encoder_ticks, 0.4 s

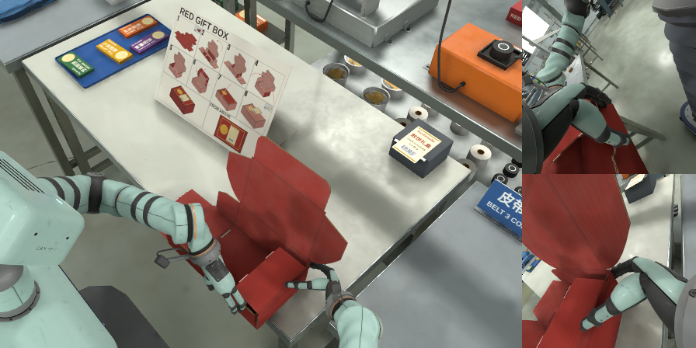R joints 37 49 -43 86 127 -48 41, 495 -115 868, -34 89 -29, 90 22 -39, 81, tips 15 -13 103, 18 87 105, 4 88 106. L joints 44 25 -52 117 80 -89 18, 332 -45 871, 0 0 -100, -7 100 0, 62, tips 13 -2 105, 17 -76 105, 4 -77 105. Torso joints 255. Base. Camera 87 -444 1870, 42 46 -78, 73 -68 -1
2473,2605,1557,3026,3491,1503,2520,81,15,-13,103,18,87,105,4,88,106,2549,2332,1459,3376,2954,1039,2253,62,13,-2,105,17,-76,105,4,-77,105,255,0,0,2048

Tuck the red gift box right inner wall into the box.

2469,2603,1559,3027,3486,1508,2511,66,5,-6,104,19,85,106,3,65,104,2550,2332,1459,3375,2954,1038,2256,62,13,-2,105,17,-77,106,3,-77,105,255,0,0,2048
